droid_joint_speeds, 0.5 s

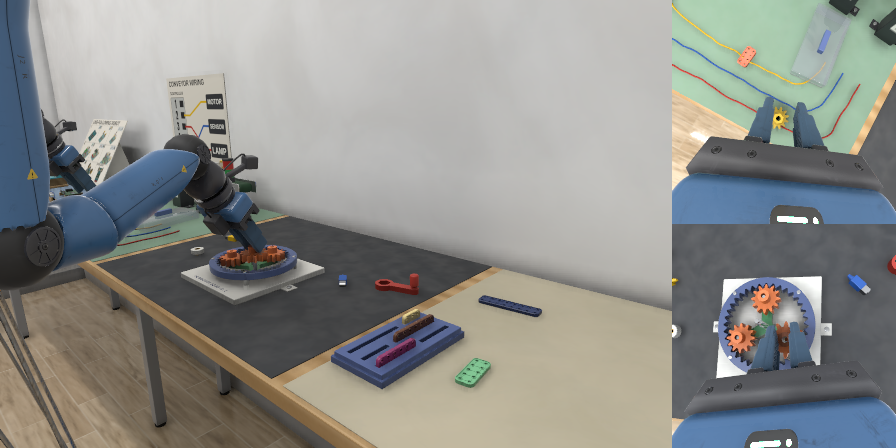R joints -20 -11 116 -10 -70 -163, 482 -112 84, 59 3 -80, 5 -100 0, 19. L joints 46 6 110 17 -87 151, 460 512 138, 53 12 -84, 23 -97 0, 30. Torso joints 717. Base. Camera -119 -811 360, 75 61 -26, 63 -78 -4

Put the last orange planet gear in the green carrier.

[0.00, 0.01, -0.05, 0.00, 0.02, 0.00, 1.00, 0.00, 0.00, 0.00, 0.00, 0.00, 0.00, 0.68, 0.000, 0.000, 0.000, 0.000]
